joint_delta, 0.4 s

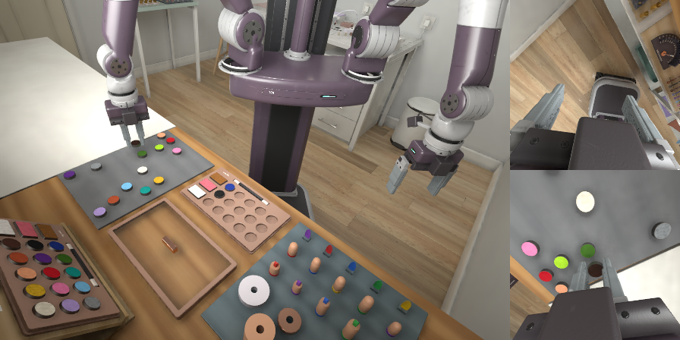R joints 57 26 32 104 -1 19 -82, 244 -475 788, -1 0 -100, 44 -90 -1, 24. L joints 7 27 24 102 0 27 -7, 429 237 825, 0 0 -100, 0 -100 0, 94. Torso joints 635. Base. Camera 901 -189 1265, -76 7 -65, 2 100 8

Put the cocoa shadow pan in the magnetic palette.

R349451498541511512700476 B500500500
